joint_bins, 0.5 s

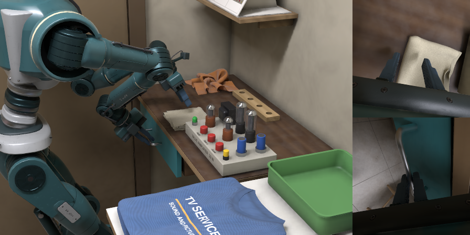R joints 72 -11 -135 92 -148 83 -130, 377 34 717, 68 -10 -73, 72 -9 69, 10. L joints 29 -1 -37 97 4 -95 34, 507 8 854, 46 -10 -88, -11 -99 6, 45. Torso joints 395. Base. Camera -286 -1537 1567, 40 82 -41, 90 -44 -1

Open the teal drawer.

128 129 131 133 133 127 128 0 128 128 128 128 128 128 128 104 128 128 128 128
